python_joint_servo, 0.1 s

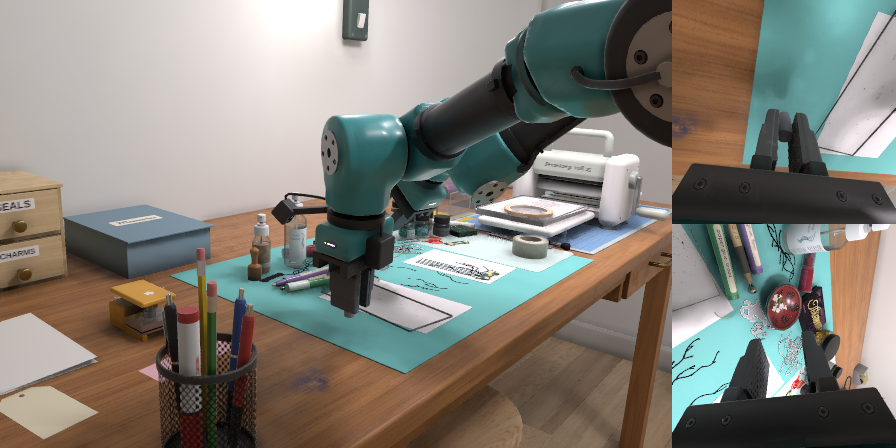R joints 3 63 71 -87 19 -12, 922 -275 105, 65 -12 -75, 74 -13 66, 37. L joints -21 81 41 -19 60 29, 825 -54 50, 9 -9 -99, 0 -100 9, 14. Camera 413 523 322, 59 -77 -24, -79 -61 3
right.servo_j([0.052, 1.094, 1.235, -1.517, 0.340, -0.209])
right.gripper.move(0.037)
left.servo_j([-0.360, 1.407, 0.714, -0.324, 1.049, 0.511])
left.gripper.move(0.014)

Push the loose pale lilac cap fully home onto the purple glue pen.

right.servo_j([0.027, 1.139, 1.181, -1.480, 0.360, -0.230])
left.servo_j([-0.338, 1.344, 0.709, -0.158, 1.075, 0.410])
left.gripper.move(0.009)
